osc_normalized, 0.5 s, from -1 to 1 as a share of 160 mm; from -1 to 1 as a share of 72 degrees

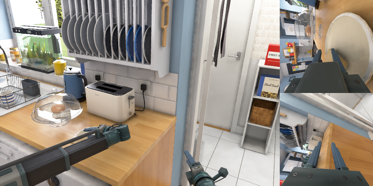R 726 -369 996, 79 60 -13, 7 -30 -95, 34. L 703 165 949, 0 94 -33, 20 -32 -93, 34. Camera -3 -570 1592, 79 47 -39, 51 -86 0

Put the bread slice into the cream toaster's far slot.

[0.000, 0.000, 0.000, 0.000, 0.000, 0.000, 0.15, -0.036, 0.001, 0.000, 0.000, 0.000, 0.000, 0.15]
